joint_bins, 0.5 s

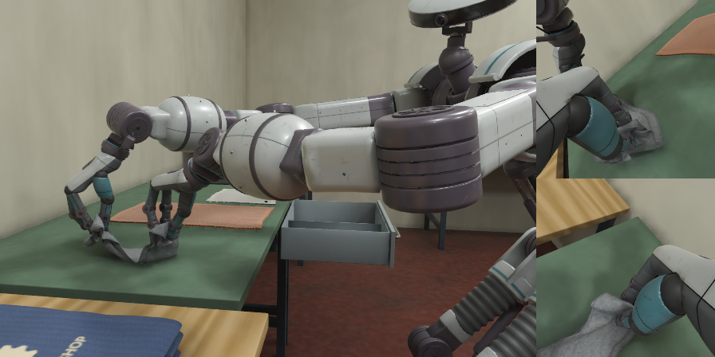R joints 113 11 -78 53 61 -69 33, 993 23 876, -15 -3 -99, 98 16 -15, 2, tips 20 44 154, 29 65 155, 6 67 156. L joints 110 46 -87 104 50 -40 40, 828 59 880, 23 -16 -96, -79 54 -29, 1, tips 21 -42 154, 30 -64 155, 5 -63 154. Torso joints 364. Base. Camera 656 1049 1149, -6 -99 -16, -100 6 1

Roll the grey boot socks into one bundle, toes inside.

129 127 128 125 129 126 126 0 128 128 128 128 128 128 128 128 128 87 112 154 118 33 126 190 0 128 128 128 128 128 128 128 128 128 128 128 128 128
